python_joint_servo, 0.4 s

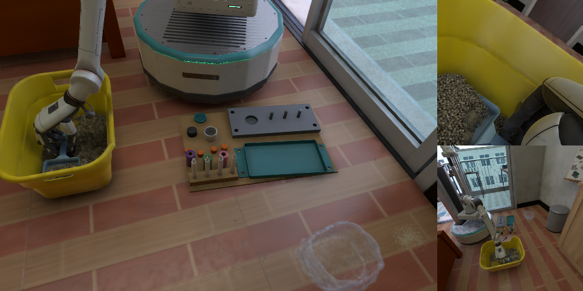R joints 36 77 79 49 -27 -10, 616 -453 53, 11 -7 -99, 44 -89 11, 16, tips 22 45 177, 31 84 180, 6 81 178, -15 58 155, -31 63 143. Torso joints 24. Base. Camera 1213 119 895, -62 -2 -78, -9 100 4
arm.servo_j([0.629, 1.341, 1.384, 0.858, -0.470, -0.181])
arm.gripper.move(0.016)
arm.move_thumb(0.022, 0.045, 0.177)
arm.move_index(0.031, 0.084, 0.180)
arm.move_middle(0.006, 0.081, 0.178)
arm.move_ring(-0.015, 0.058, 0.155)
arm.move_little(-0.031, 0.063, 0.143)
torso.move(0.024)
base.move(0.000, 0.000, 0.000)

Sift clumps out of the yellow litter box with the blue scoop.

arm.servo_j([0.660, 1.329, 1.454, 0.539, -0.548, 0.223])
arm.gripper.move(0.001)
arm.move_thumb(0.024, 0.070, 0.169)
arm.move_index(0.029, 0.070, 0.176)
arm.move_middle(0.006, 0.070, 0.173)
arm.move_ring(-0.017, 0.065, 0.162)
arm.move_little(-0.032, 0.063, 0.143)
base.move(0.000, 0.000, -0.001)
